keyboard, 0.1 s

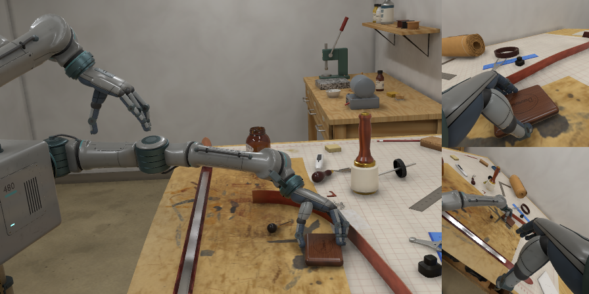R -231 236 1017, 0 100 0, 100 0 2, 93, tips 15 -10 122, 21 103 119, 4 105 123, -13 105 119, -28 101 98. L 197 551 1041, -2 86 -51, -99 6 14, 74, tips 16 1 122, 21 -83 123, 3 -93 123, -12 -94 120, -28 -100 99. Camera 581, -2 28 96, 100 8 0

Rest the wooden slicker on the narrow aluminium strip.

L> r3 x15
